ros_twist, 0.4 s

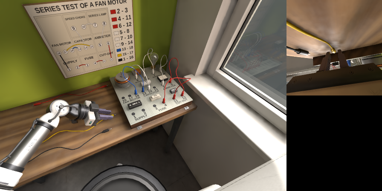R 648 1 23, 6 -76 -64, 100 8 0, 24. Base. Camera 244 -28 567, 63 -24 -74, -35 -94 0

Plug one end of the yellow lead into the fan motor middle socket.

twist: {linear: {x: 0.000, y: 0.001, z: -0.021}, angular: {x: 0.00, y: 0.00, z: 0.00}}
gripper: {position: 0.024}
cmd_vel: {linear: {x: 0.000, y: 0.000}, angular: {z: 0.000}}
